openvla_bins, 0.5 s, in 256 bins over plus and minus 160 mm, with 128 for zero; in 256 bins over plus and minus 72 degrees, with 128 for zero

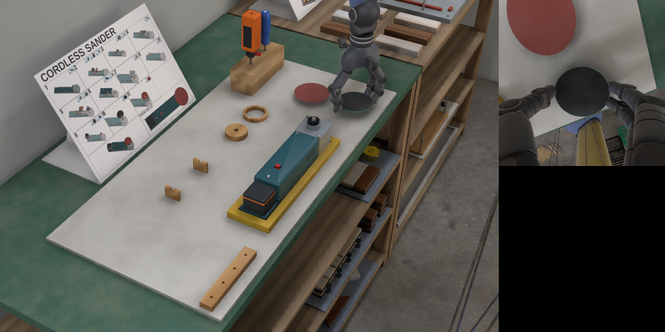R 287 -181 1984, 0 77 63, 87 -32 38, 88, tips 0 -57 177, 15 54 178, -15 54 178. Base. Camera 1158, 0 -77 -63

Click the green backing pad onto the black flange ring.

128 125 126 128 128 128 123 128 128 128 128 128 128 128 128 128 128 128 128
